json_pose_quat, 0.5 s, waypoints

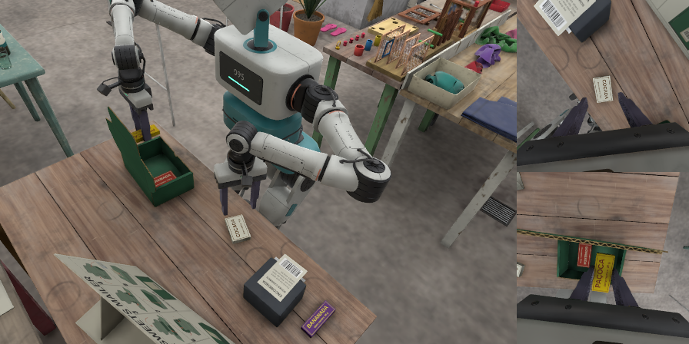R 427 -132 975, 0 0 -100, -6 -100 0, 40. L 349 253 917, 0 0 -100, 93 -38 1, 73. Base. Camera 774 745 1722, -50 -50 -71, -75 66 6
{"right": {"position": [0.427, -0.132, 0.975], "rotation": [0.001, -1.000, 0.028, 0.002], "gripper": 0.040}, "left": {"position": [0.349, 0.253, 0.917], "rotation": [0.003, 0.830, 0.558, 0.001], "gripper": 0.073}, "base": [0.000, 0.000, 0.000]}

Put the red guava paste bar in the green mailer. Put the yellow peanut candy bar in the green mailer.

{"right": {"position": [0.427, -0.132, 0.851], "rotation": [0.002, -1.000, 0.027, 0.001], "gripper": 0.038}, "left": {"position": [0.349, 0.253, 0.916], "rotation": [0.002, 0.831, 0.557, 0.001]}}
